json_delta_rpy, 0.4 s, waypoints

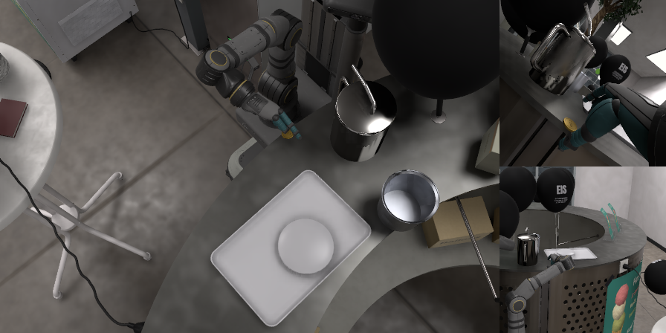R 248 249 1299, -20 56 -80, 0 82 57, 54, tips 13 -6 104, 13 84 105, 5 37 63. Camera 578 606 2329, -19 -31 -93, -76 64 -6

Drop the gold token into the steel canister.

{"arm": {"position": {"x": 0.2, "y": -0.9, "z": -3.8}, "rotation": {"roll": 2.9, "pitch": -0.2, "yaw": 0.0}, "grip": 0.56, "thumb": {"thumb_x": 0.0, "thumb_y": 5.8, "thumb_z": 1.2}, "index": {"index_x": 0.0, "index_y": -3.7, "index_z": 0.7}, "middle": {"middle_x": 0.0, "middle_y": 0.0, "middle_z": -0.5}}}
